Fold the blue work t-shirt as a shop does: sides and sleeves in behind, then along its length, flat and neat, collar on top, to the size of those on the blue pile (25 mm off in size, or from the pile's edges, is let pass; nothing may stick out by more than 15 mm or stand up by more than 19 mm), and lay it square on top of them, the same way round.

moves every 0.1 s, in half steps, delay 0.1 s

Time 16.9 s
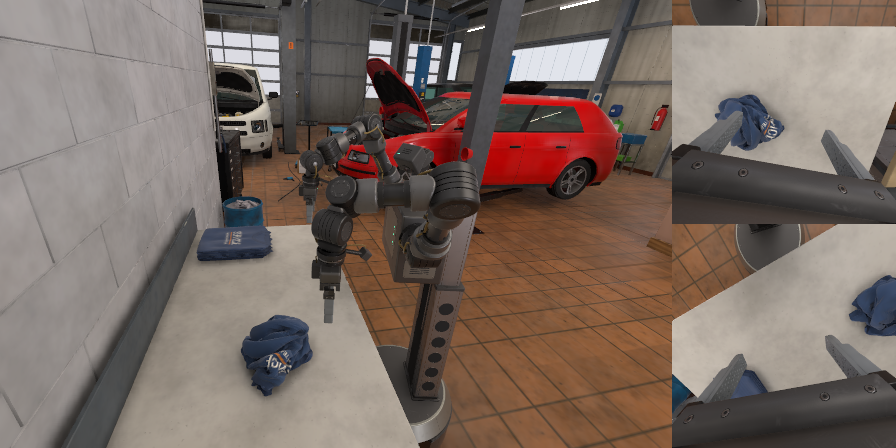C523 R479617541500600500500500400110e532535589 L501626416500600500499500400110e564547416

hold
L497502499500502500500
L495506498500506500500
L488514497500512500500
L478524495500518500496
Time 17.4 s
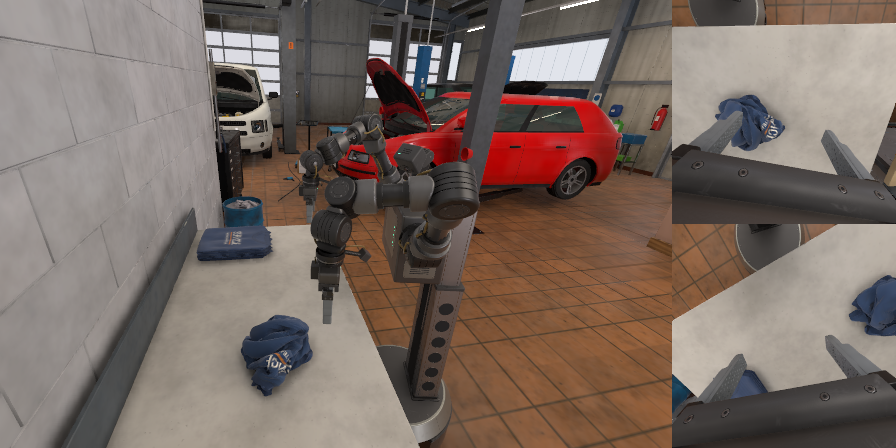C523 R479617541500600500500500400110e532535589 L499627416500600500495500400110e563547416

L469532491500526500500
L462536490500530500500e458526483
L462540490500532500500e457530481
L462542490500534500497e456526488
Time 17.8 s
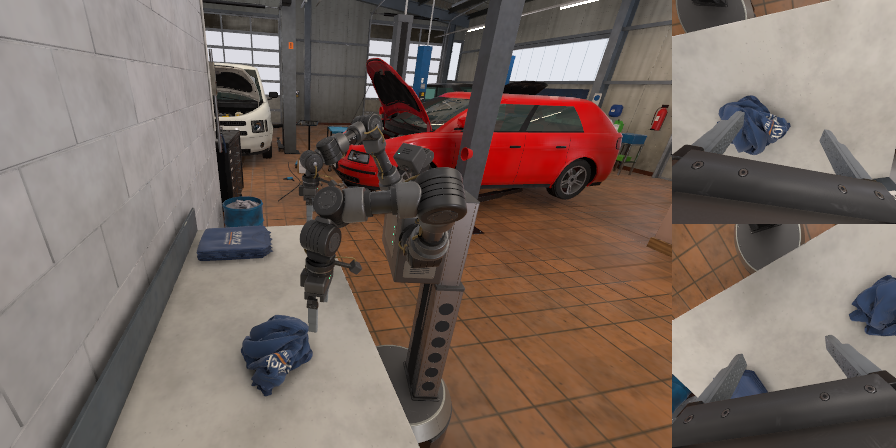C523 R479617541500600500500500400110e532535589 L493633414500600500479500402106e557550414

L461540488498534501500
L460538491499534503500
L460540491501534502500
L460540491500534500496
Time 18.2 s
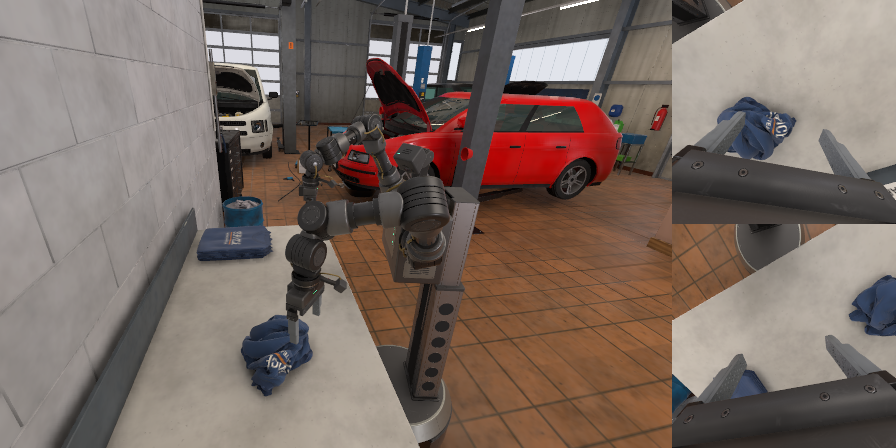C523 R479617541500600500500500400110e532535589 L485642412500600500456500410103e548554413

L461540488500532500500
L462540490498532501500
L462540490498532501500
L460540491501534502496
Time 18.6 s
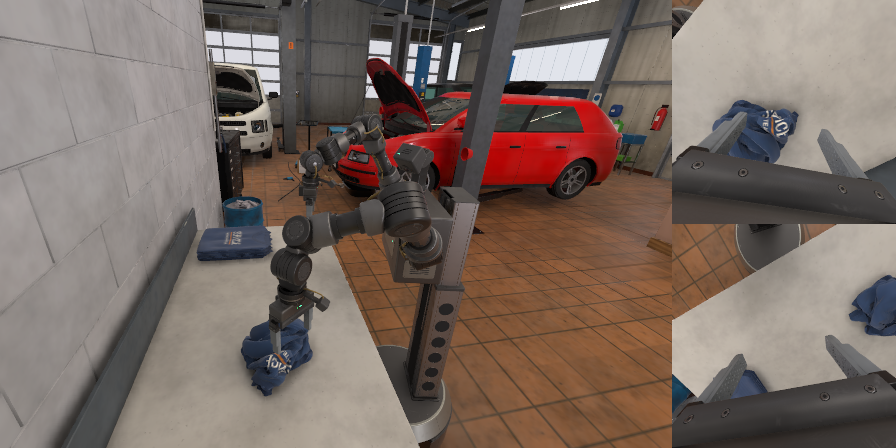C523 R479617541500600500500500400110e532535589 L476651409501600500434500425099e536559415

L459540489501534502500
L461540488500534500500
L462540490498532501500
L462538490498532501497
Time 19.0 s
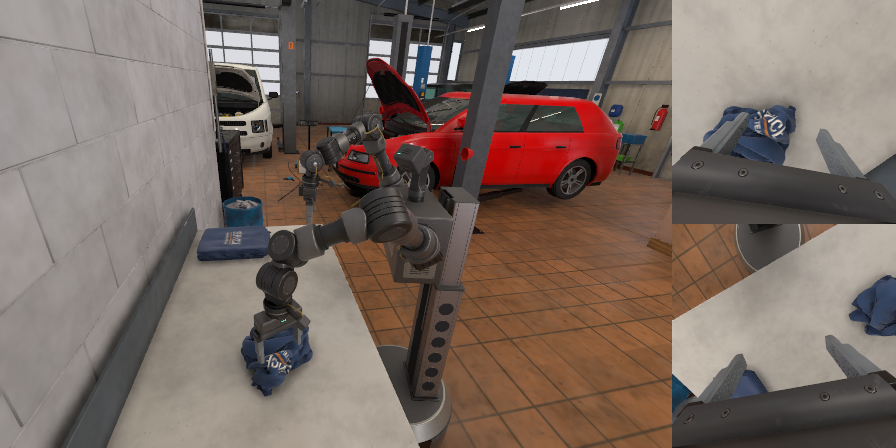C523 R479617541500600500500500400110e532535589 L468659407501600500418500443095e527564417

L462538490501534502500
L462540490500534500500
L463538492500532500500
L467534492498528501500
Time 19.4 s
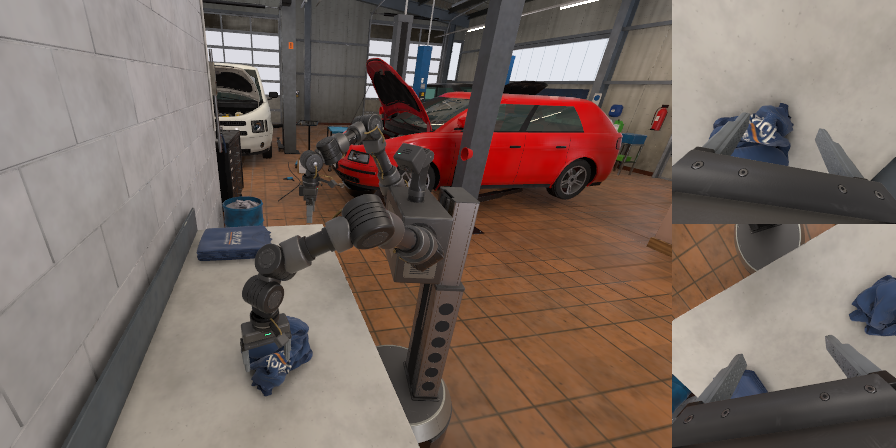C523 R479617541500600500500500400110e532535589 L460668405501600500407501464092e518570420

L475526494501520502500
L485516496501514502500
L492506497
hold
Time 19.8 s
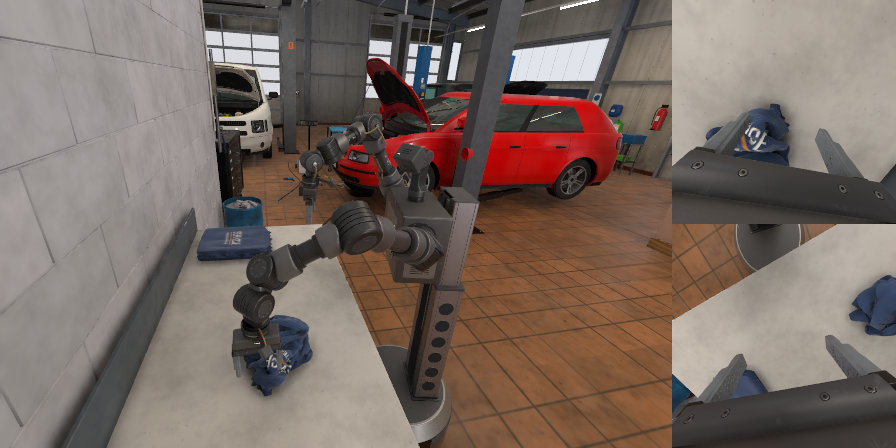C523 R479617541500600500500500400110e532535589 L456671404500600500403500475092e514573421

L498500501
hold
hold
L501502502500504500500
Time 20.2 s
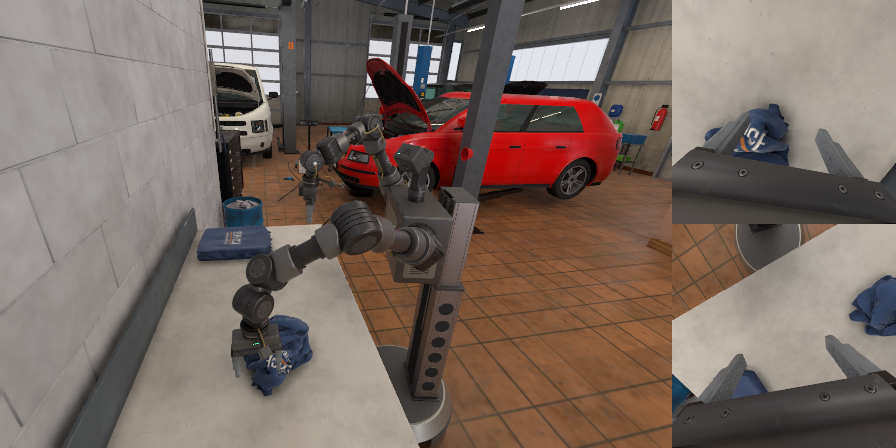C523 R479617541500600500500500400110e532535589 L456672404500600500403500474092e514573421

L501506506500510500500
L499514512500518500500
L497522517500526500503e494512496
L498530519500532500500e491518495
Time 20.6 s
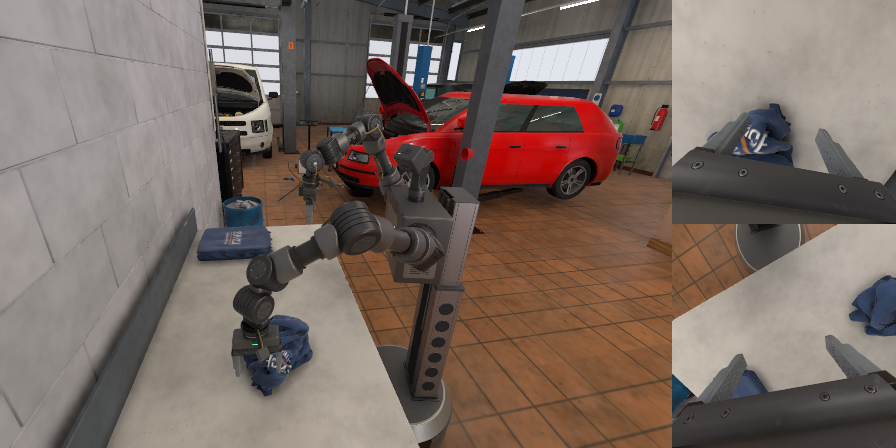C523 R479617541500600500500500400110e532535589 L456674406500600500401500486092e513574421

L498534519500536500506e490518498
L498538519500538500500e487518502
L498538519498538501500e486518503
L499542516498536501500e487522500
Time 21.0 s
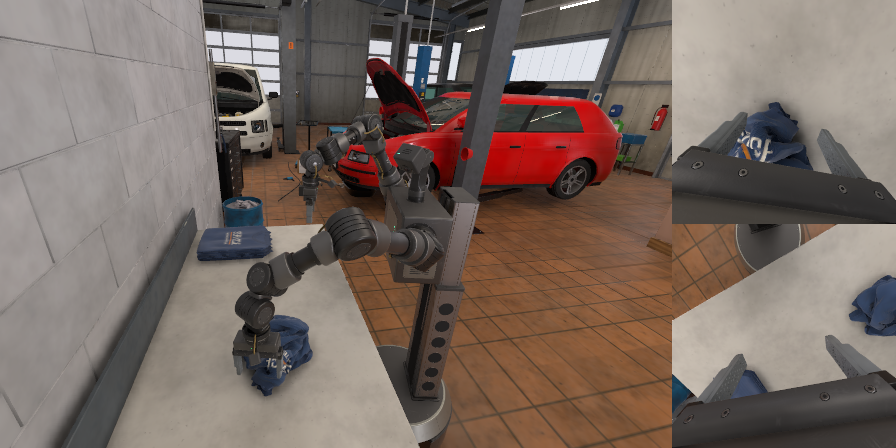C523 R479617541500600500500500400110e532535589 L455682410500600500401500512098e511578421

L498542514500530500500e488528495
L499546512500518500500e489532492
L500546509500508500503
L502546508
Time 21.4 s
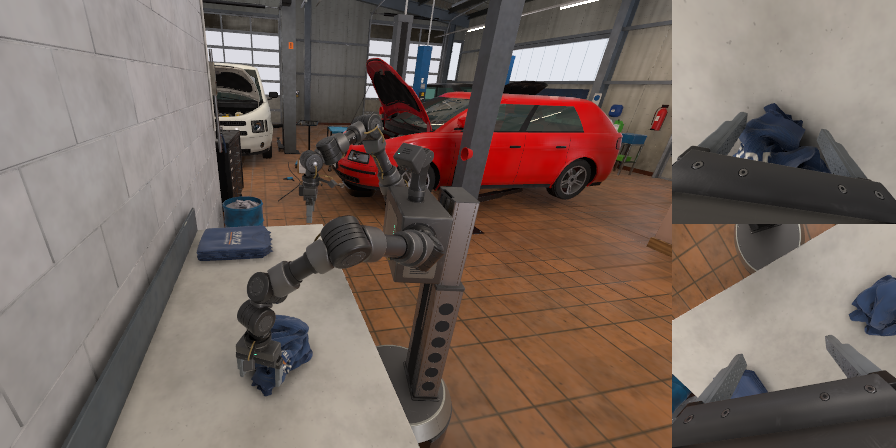C523 R479617541500600500500500400110e532535589 L455691412500600499404500527099e508584420

L501538506
L502528504
L501516502
L500508500
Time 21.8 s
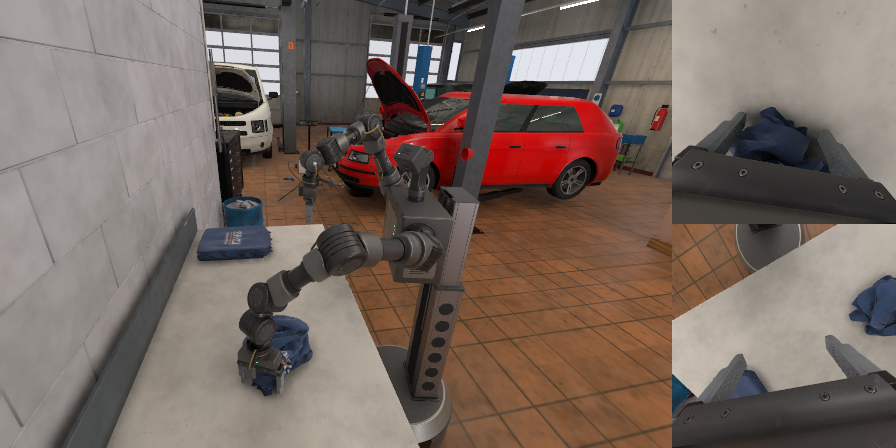C523 R479617541500600500500500400110e532535589 L455697413500600500404500527101e506588420

hold
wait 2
L501498502500500500479
hold
L500500500
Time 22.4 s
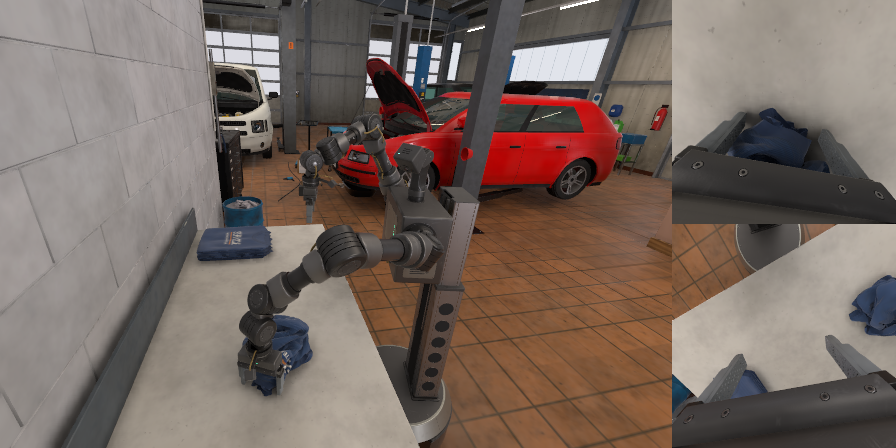C523 R479617541500600500500500400110e532535589 L455698413500600500404500527101e506588420

L500500500
hold
hold
L500500500500500500490
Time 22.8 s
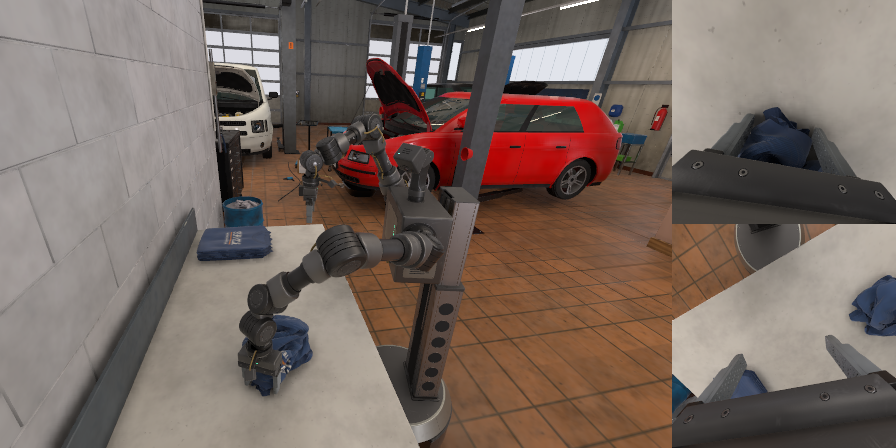C523 R479617541500600500500500400110e532535589 L455698413500600500404500527080e506588420

L500500500500500500490
L500500500500500500490
hold
hold
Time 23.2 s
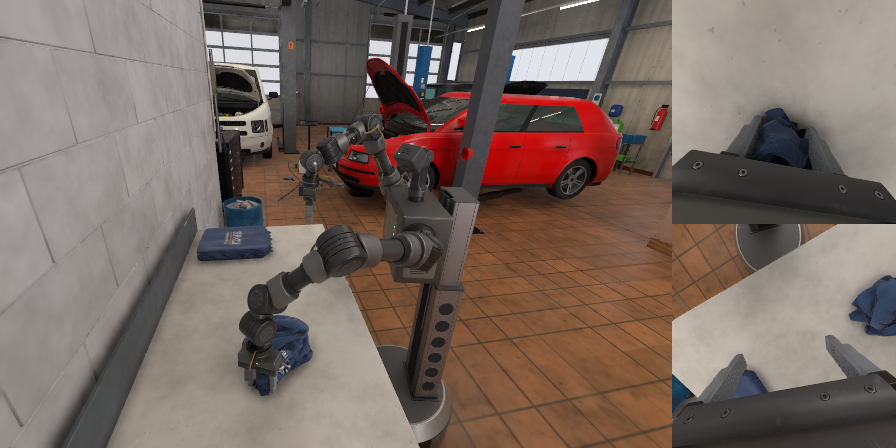C523 R479617541500600500500500400110e532535589 L455698413500600500404500527060e506588420

hold
L501498502500500500490
L500498500500500500490
L500500500500500500490
hold
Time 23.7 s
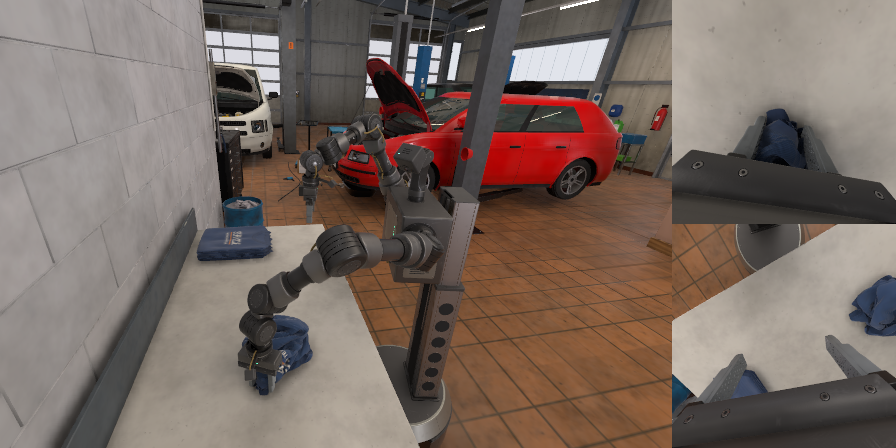C523 R479617541500600500500500400110e532535589 L455698413500600500404500527044e506588420

hold
hold
L500500500500500500490
L500500500500500500490
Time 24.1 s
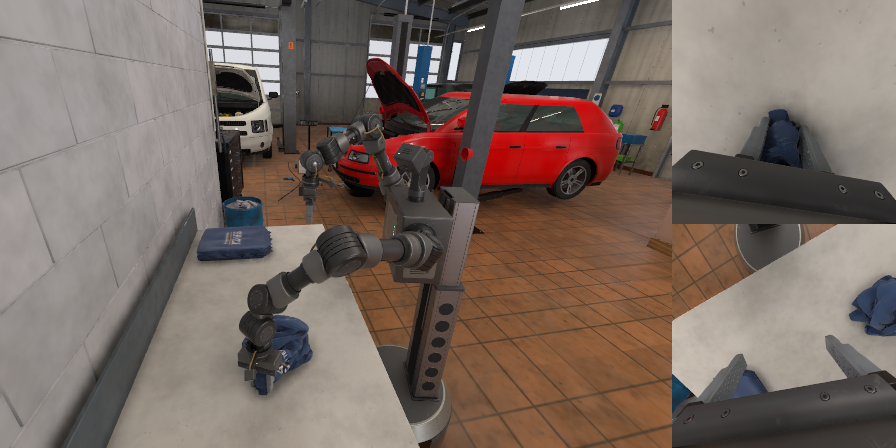C523 R479617541500600500500500400110e532535589 L455698413500600500404500527034e506588420

L500500500500500500490
hold
L501500502500500500497
hold
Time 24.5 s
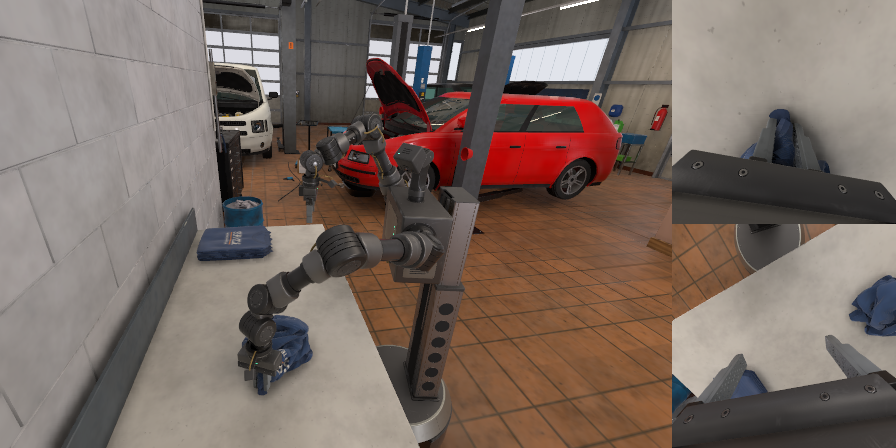C523 R479617541500600500500500400110e532535589 L455698413500600500404500527020e506588420

L502500499500500500490
L502500499500500500490
L500500500500500500494
L500502500500500500494
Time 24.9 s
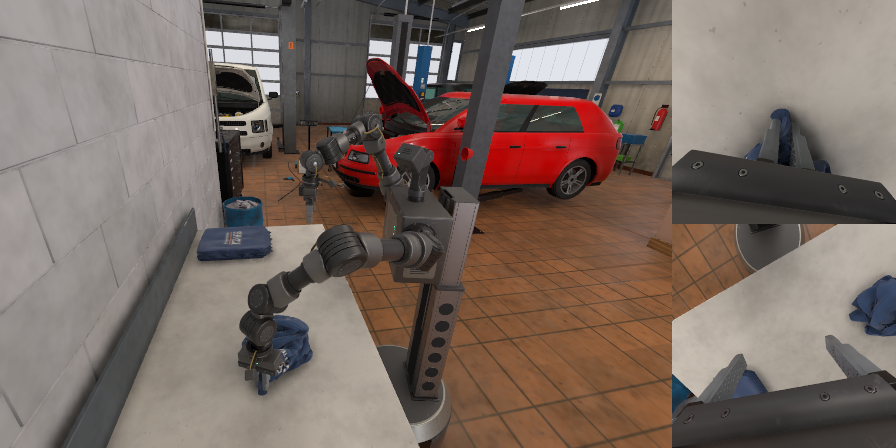C523 R479617541500600500500500400110e532535589 L455697413500600500404500527010e506588420

L500502500500500500495
L500502500500500500495
L500500500500500500495
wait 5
R500498500 L500500500
R500492500e500492500 L500494500e500492500
R500482500e500482500 L500484500e500482500
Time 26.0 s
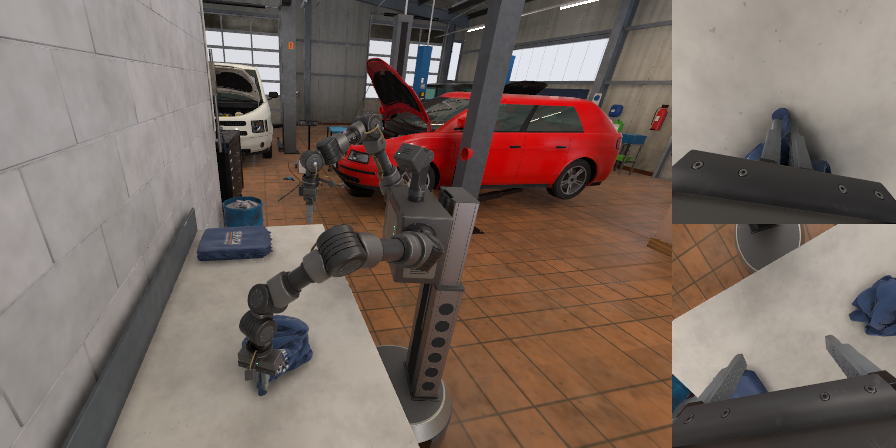C523 R479617541500600500500500400110e532535589 L455697413500600500404500527009e506588420

R501472502e500472500 L498472501e500472500
R501464502e500464500 L501464502e500464500
R501456502e500458500 L501454502e500456500
R500448500e503454501 L500446500e503450501
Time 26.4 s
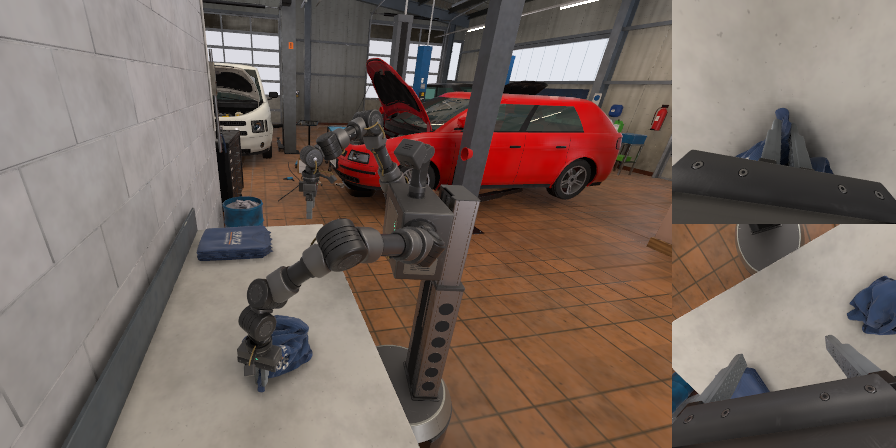C523 R479611541500600500500500400110e532528589 L455691413500600500404500527009e507580420

R502446499e504454500 L500446500e503450501
R500448500e504454500 L500448500e502452499
R501454502e500454500 L500452500e500454500
R501456502e498456501 L500456500e500456500
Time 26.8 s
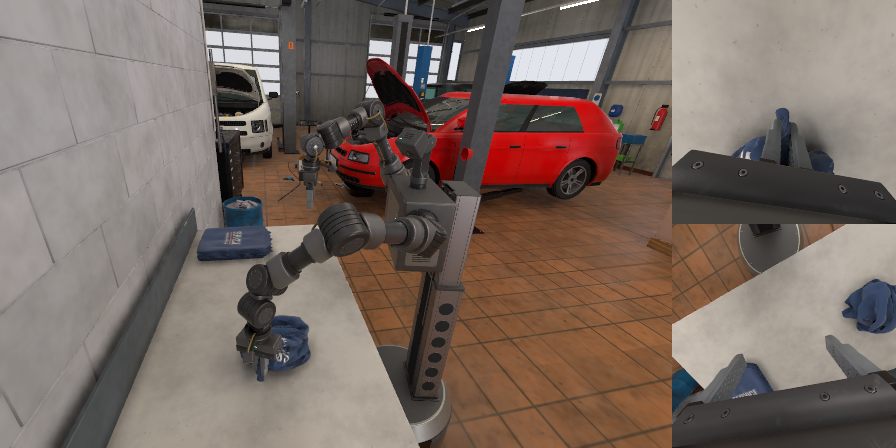C523 R479601541500600500500500400110e533521589 L455682413500600500404500527009e507573420

R500456500e500456500 L500456500e500456500
R500458500e500456500 L501456502e500456500
R500456500e500456500 L500454500e500456500
R501458502e498456501 L500456500e500456500
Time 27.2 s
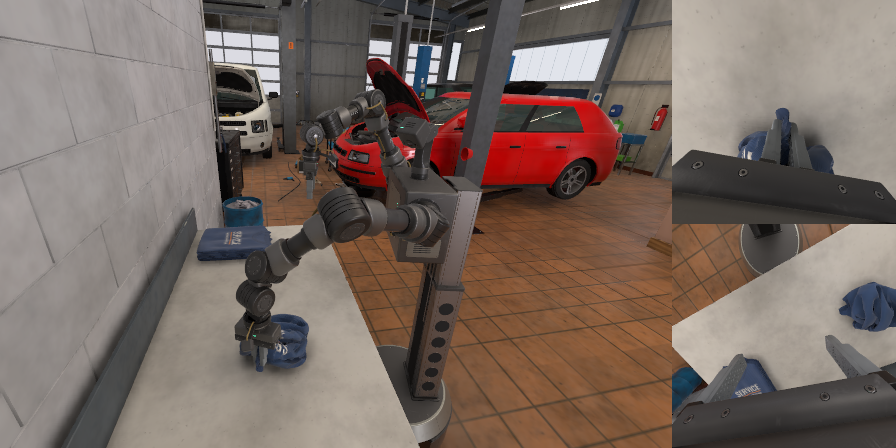C523 R479591541500600500500500400110e533510589 L455672413500600500404500527009e507561420

R501454502e500456500 L500454500e500456500
R500456500e500456500 L501456502e500456500
R500454500e502456499 L501454502e500454500
R500456500e500456500 L500456500e500456500
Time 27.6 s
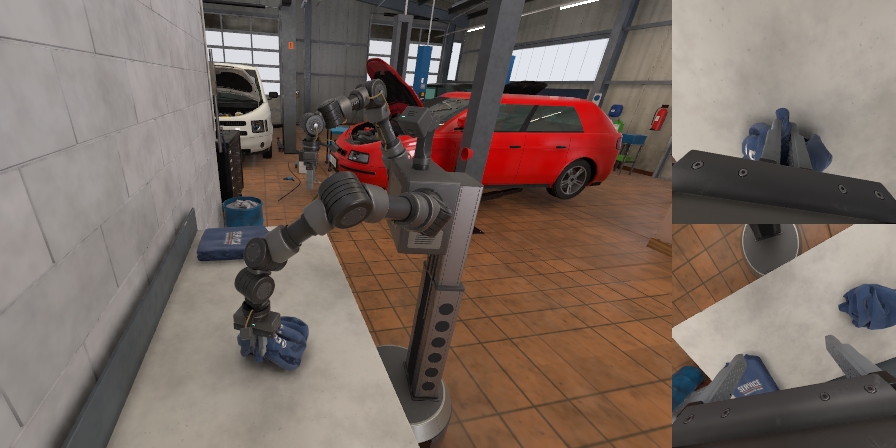C523 R479582541500600500500500400110e533501589 L455663413500600500404500527009e507552420

R501456502e500456500 L500454500e500456500
R500458500e498456501 L500456500e500456500
R500456500e500456500 L501456502e500456500
R501456502e500456500 L501456502e500456500
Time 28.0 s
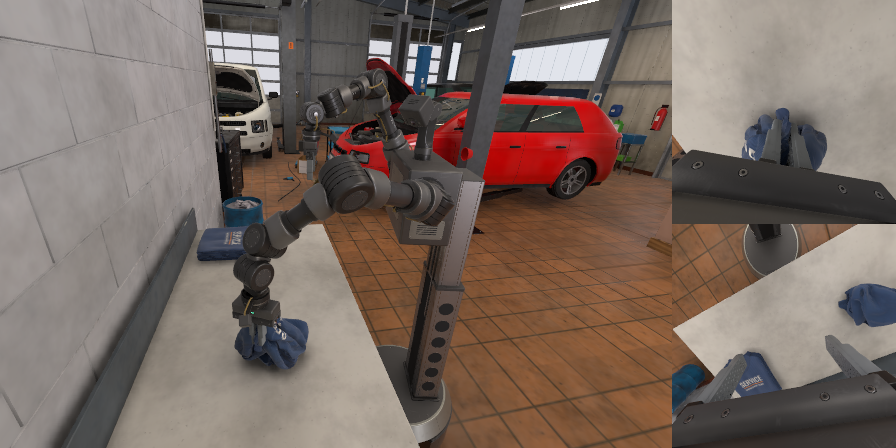C523 R479573541500600500500500400110e533492589 L455654413500600500404500527009e507543420

R501456502e500456500 L501454502e502456499
R503458501e500456500 L500456500e500458500
R502456499e500456500 L500456500e500456500
R500456500e500456500 L500456500e500456500
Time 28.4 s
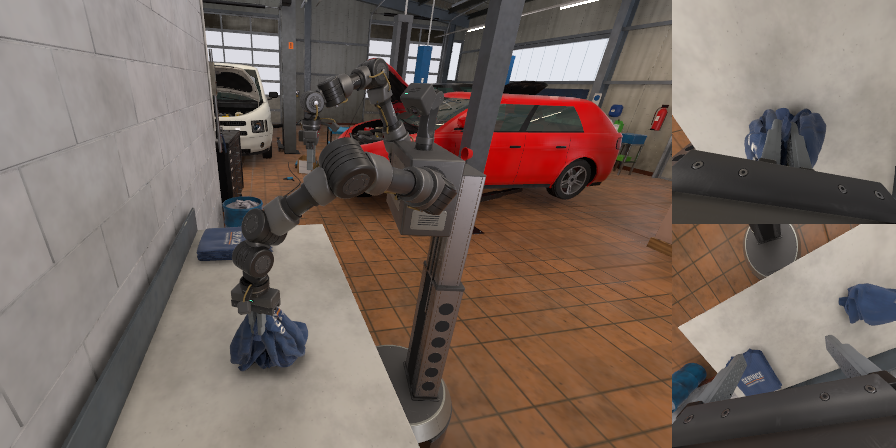C523 R479564541500600500500500400110e533483589 L455645413500600500404500527009e507535420

R500456500e500456500 L500456500e502456499
R501456502e500456500 L501456502e500456500
R501456502e500456500 L501456502e500456500
R501462502e498458501 L503460501e500460500
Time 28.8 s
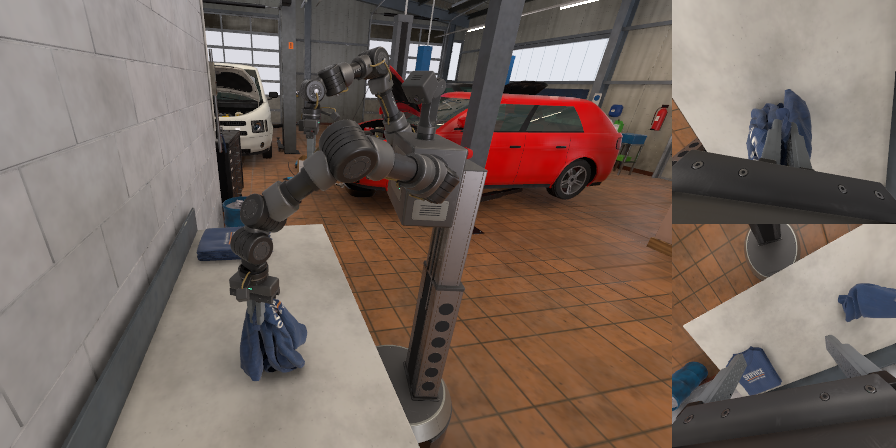C523 R479555541500600500500500400110e533474589 L455636413500600500404500527009e507526420

R501470502e494460501 L502468499e497466499
R500480500e496472500 L500480500e497476499
R500490500 L498490501
hold
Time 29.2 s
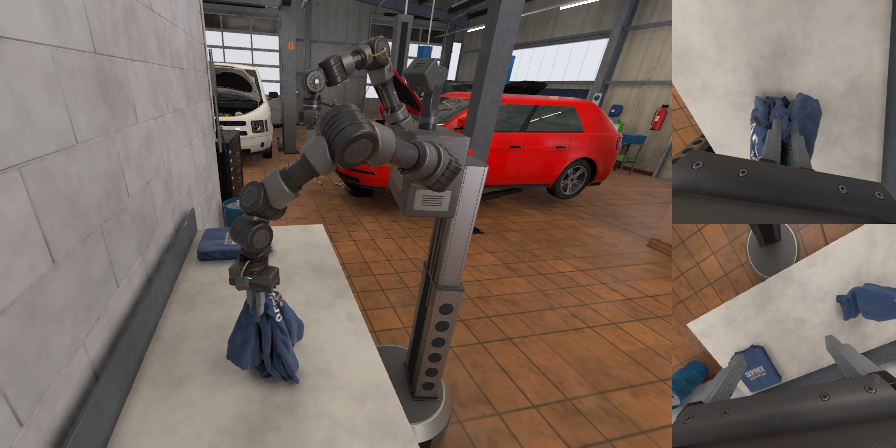C523 R479550541500600500500500400110e532468589 L455631413500600500404500527009e506521420

L500496500
hold
hold
hold
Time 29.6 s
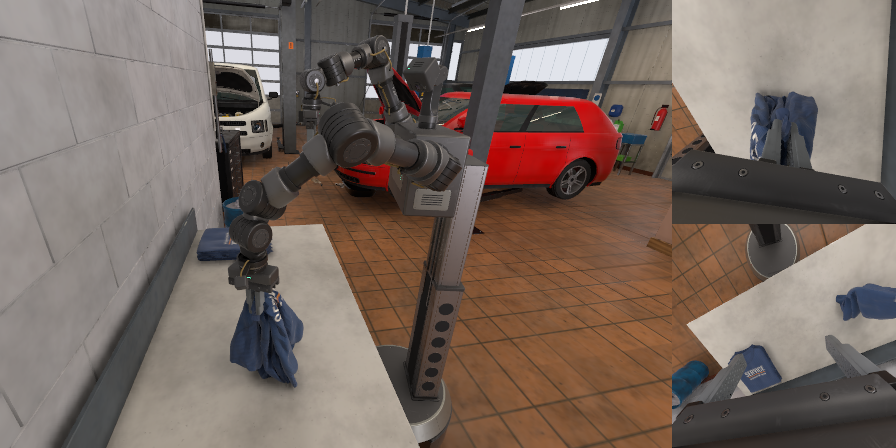C523 R479550541500600500500500400110e532468589 L455630413500600500404500527009e506521420

hold
L501492506500496500500
L502482513500494500500
L503466525500488500500
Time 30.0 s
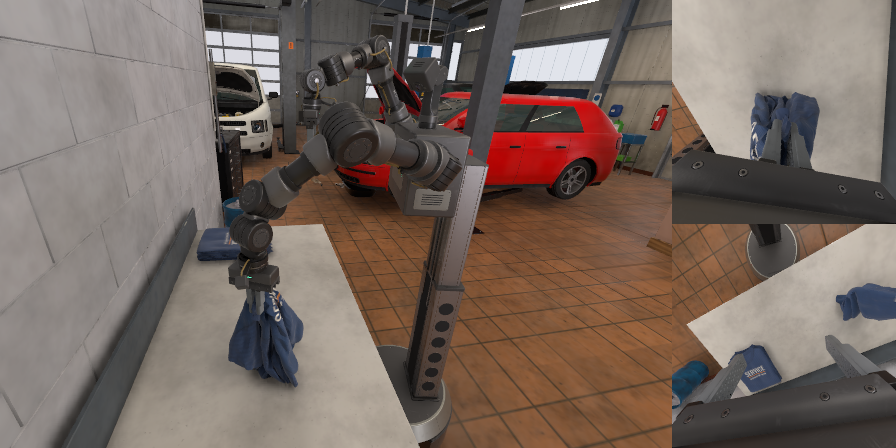C523 R479550541500600500500500400110e532468589 L455630414500600500403500525009e507520420

L505452538500484500500
L506438548500480500500
L504430554500476500500
L504426554502474499500e518462505
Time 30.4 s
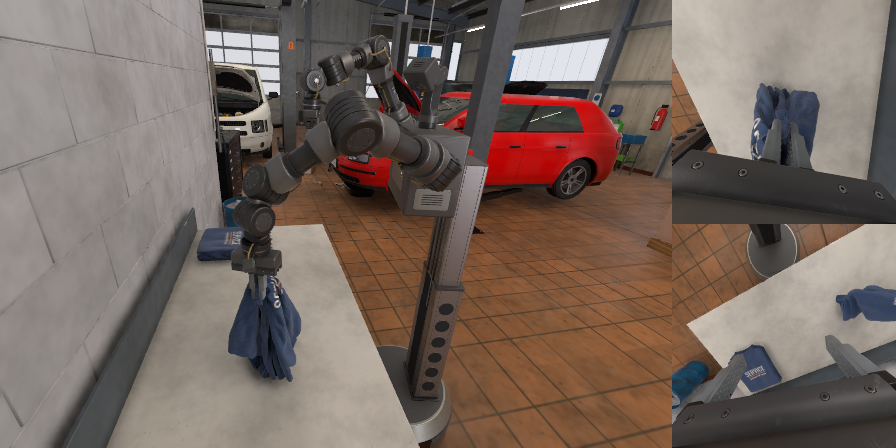C523 R479550541500600500500500400110e532468589 L456620421499600499401500514009e510511422

L504426554502474499500e519468502
L505426551502474499500e518466505
L507426550500474500500e515468508
L507426550502474499500e514472506
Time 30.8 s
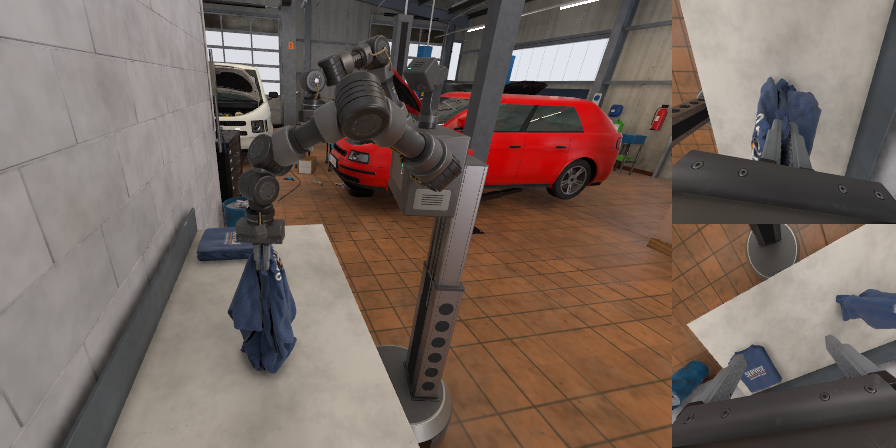C523 R479550541500600500500500400110e532468589 L457605432500600500400500496009e514504423

L505424551502474499500e512470512
L504424549502474499500e512472512
L504424549503472501500e512480505
L505424547505470502500
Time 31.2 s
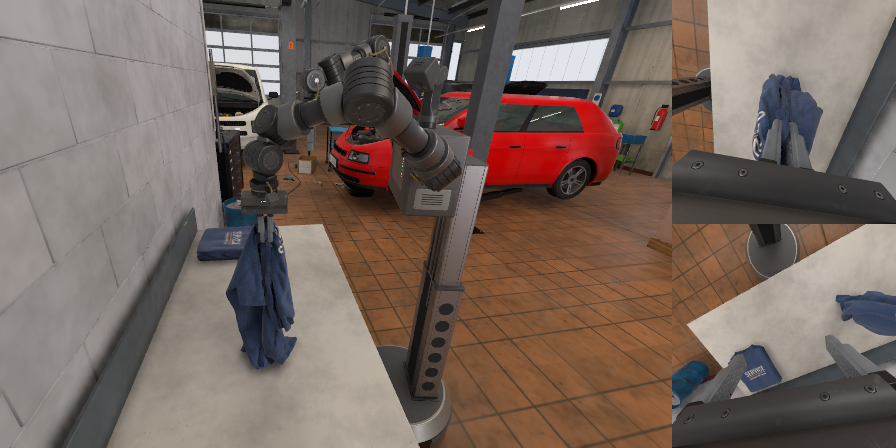C523 R479550541500600500500500400110e532468589 L458591441499600500402500480008e516500424

L507424546505470502500
L507422546505470502500
L505422547505472502500
L505422547505472502500
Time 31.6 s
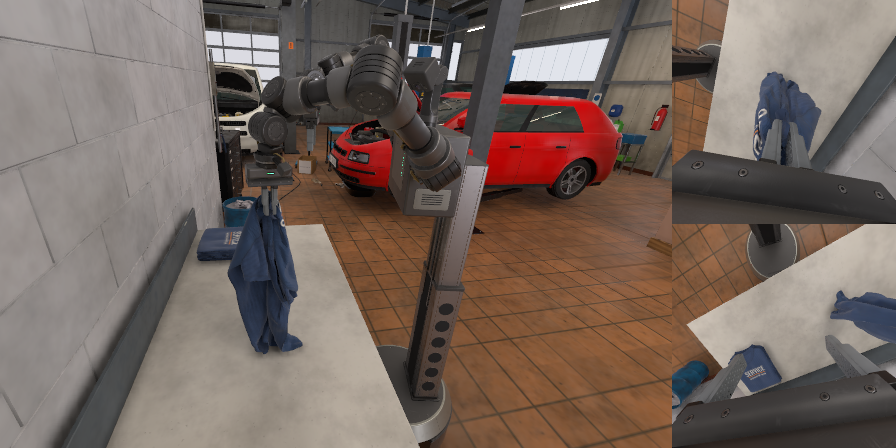C523 R479550541500600500500500400110e532468589 L459574451497600503410499457008e520492427

L504422545505472502500
L504426540505472502500e508478521
L502438532504476500500e497492512
L502456521504484500500e494500505
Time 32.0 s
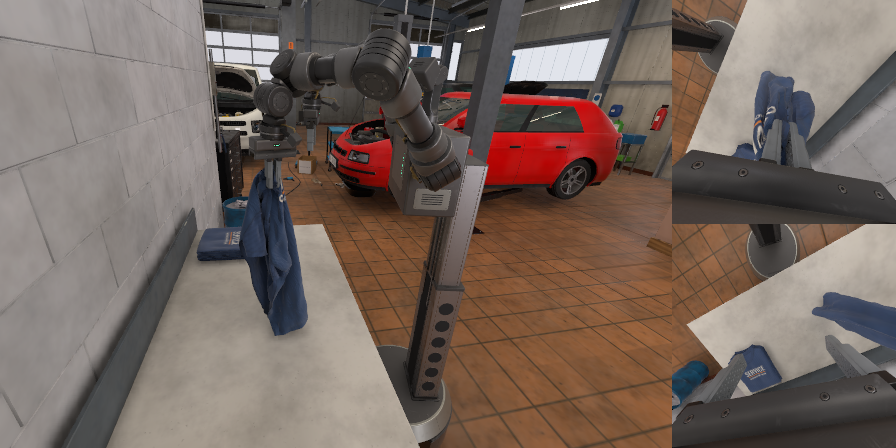C523 R479550542500600500500500400110e532468589 L460559460495600506419499441008e521488431

L502474513502490499500e495502503
L501488506
L499494503500498500500
L501498502
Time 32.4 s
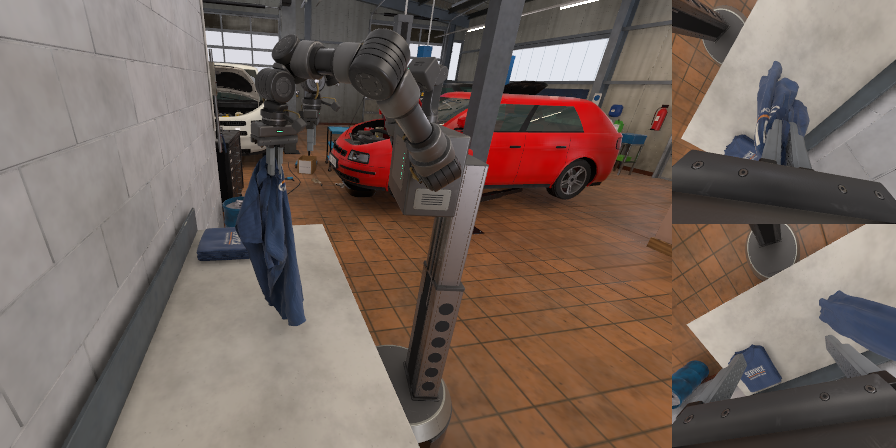C523 R479550541500600500500500400110e532468589 L460554462495600506423500436008e520488432

hold
hold
L500498500
hold
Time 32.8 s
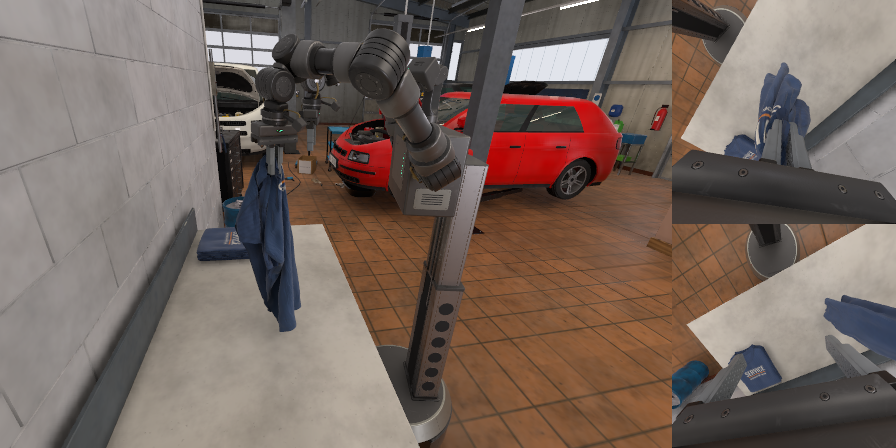C523 R479550541500600500500500400110e532468589 L460554462495600506423500436008e521488432

hold
hold
hold
hold
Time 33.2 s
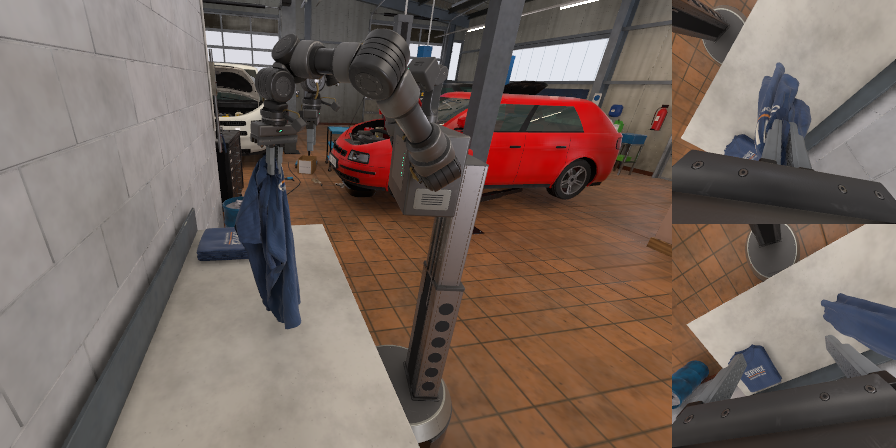C523 R479550541500600500500500400110e532468589 L460554462495600507423500436008e521488432

hold
hold
hold
hold
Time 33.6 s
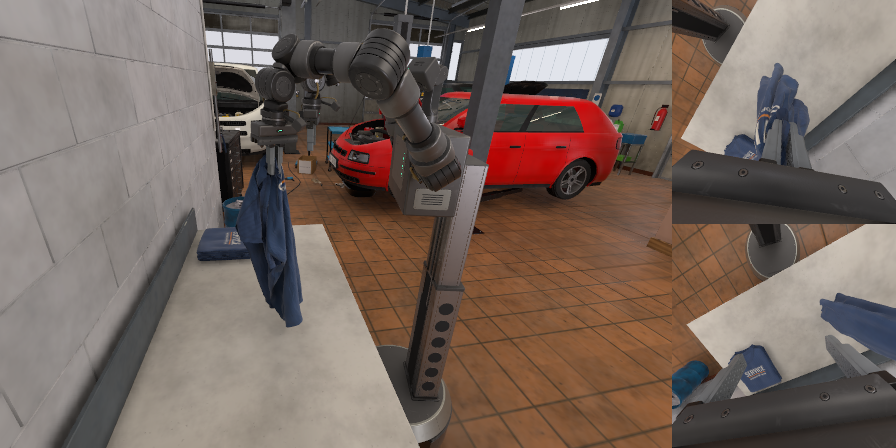C523 R479550541500600500500500400110e532468589 L460554462495600507423500436008e521488432

hold
hold
hold
hold
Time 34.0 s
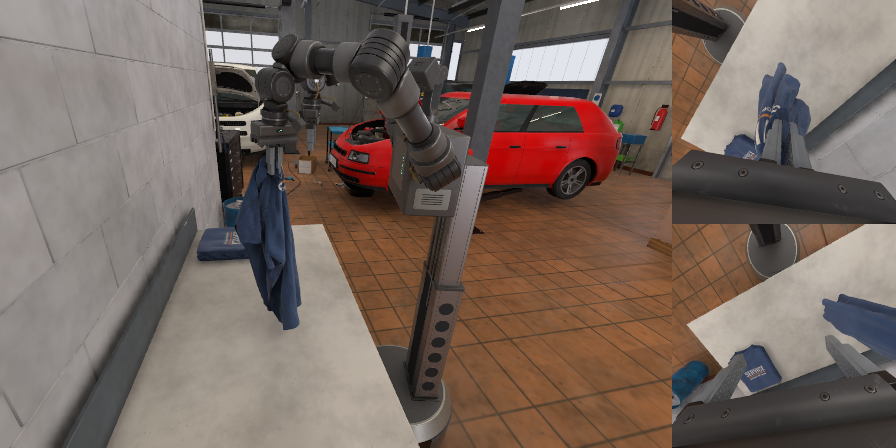C523 R479550541500600500500500400110e532468589 L460554462495600507423500436008e521488432

hold
hold
hold
hold
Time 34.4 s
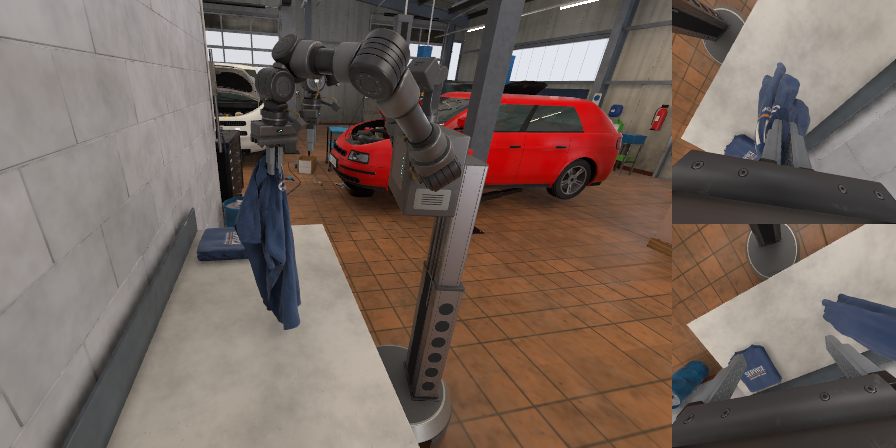C523 R479550541500600500500500400110e532468589 L460554462495600507423500436008e521488432

hold
hold
hold
hold
R501504497497500499500 L500498500501502502500
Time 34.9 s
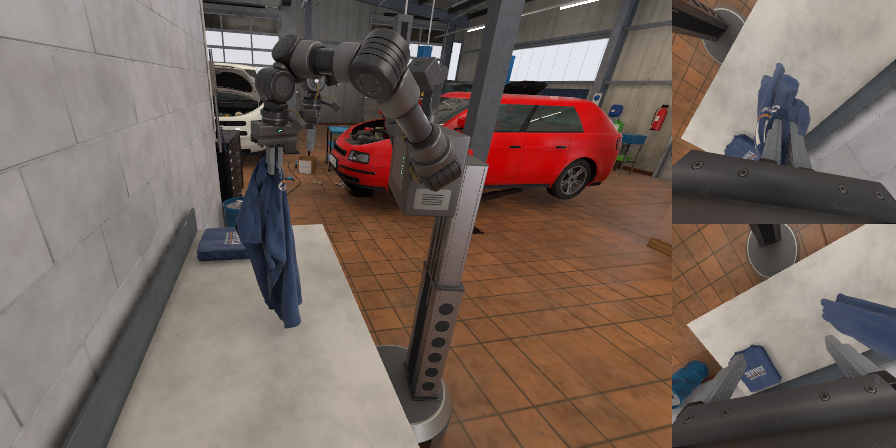C523 R479550541500600500500500400110e532468589 L460554462495600507423500436008e521488432

R501512493 L500498500501504502500
R502524486494502496500 L502498499503510501500
R503534479489504496500 L501500497504516500500
R502542472487504495500 L500500496504520500500e511492499
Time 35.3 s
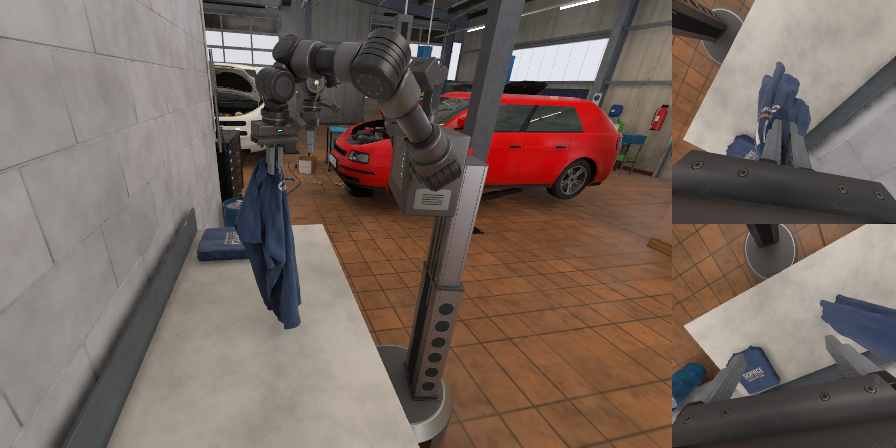C523 R479553539502600497499497400110e528470591 L460554462494600508420500440008e521488431

R503546470484504495500 L500500496504522500500
R507546468483504493500 L502498499504524500500
R507544468484504495497 L503498496505526502500
R507542468484504495500 L503498496505526502500
